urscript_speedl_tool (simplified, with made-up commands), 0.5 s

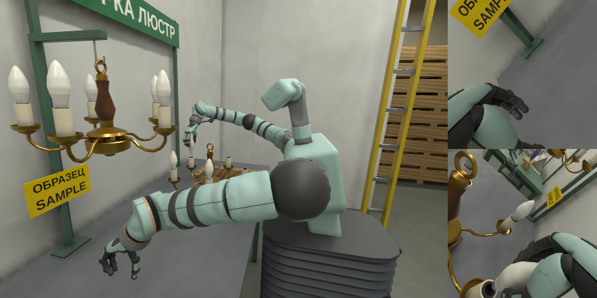R -168 260 1151, -1 100 0, -52 0 -85, 28, tips 13 17 104, 20 58 105, 5 58 105. L -229 413 445, 0 100 0, 97 0 -26, 45, tips 12 -10 104, 20 -68 105, 6 -68 105. Base. Camera 498, 0 24 97, 100 -2 0

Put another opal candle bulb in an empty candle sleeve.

right: speedl(in_tool([0.000, -0.003, 0.002, 0.00, -0.01, 0.00]), a=5)
right: rq_move(214)
right: set_thumb([0.000, 0.000, 0.000])
right: set_index([0.000, 0.000, 0.000])
right: set_middle([0.000, 0.000, 0.000])
left: speedl(in_tool([0.000, 0.000, 0.000, 0.00, 0.00, 0.00]), a=5)
left: rq_move(112)
left: set_thumb([0.000, 0.000, 0.000])
left: set_index([0.000, 0.000, 0.000])
left: set_middle([0.000, 0.000, 0.000])
set_base([0.000, 0.000, 0.000])
